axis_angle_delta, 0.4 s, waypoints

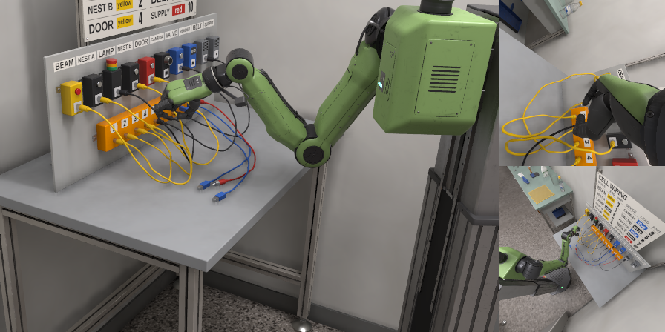R 578 -240 185, 36 -45 -81, 90 39 19, 11, tips 17 28 107, 17 66 108, 7 43 74, -10 40 66. Base. Camera 527 1171 676, -10 -91 -40, -99 8 6

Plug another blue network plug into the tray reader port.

position: -5.9 -3.8 -1.9; rotation: 0.67 -0.45 -0.59 24.6; gripper: 1.1; thumb: 0.0 0.0 0.0; index: 0.0 0.0 0.0; middle: 0.0 0.0 0.0; ring: 0.0 0.0 0.0
base: 0.0 0.0 0.0
